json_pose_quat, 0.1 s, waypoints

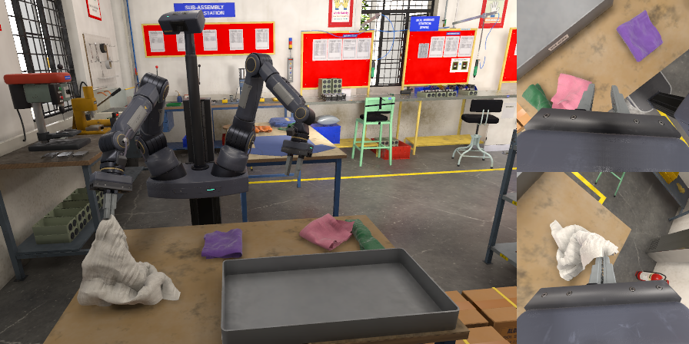R 662 -204 249, 56 -2 -83, 53 -76 38, 2. L 400 385 257, 27 -26 -93, -68 -74 1, 30. Base. Camera 1581 164 665, -95 7 -32, 9 100 -3
{"right": {"position": [0.662, -0.204, 0.249], "rotation": [0.112, 0.897, 0.330, 0.271], "gripper": 0.002}, "left": {"position": [0.400, 0.385, 0.257], "rotation": [0.072, 0.915, -0.355, 0.177], "gripper": 0.030}, "base": [0.000, 0.000, 0.000]}

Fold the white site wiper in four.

{"right": {"position": [0.639, -0.194, 0.293], "rotation": [0.132, 0.877, 0.397, 0.235], "gripper": 0.000}, "left": {"position": [0.418, 0.352, 0.257], "rotation": [0.106, 0.878, -0.404, 0.235]}}
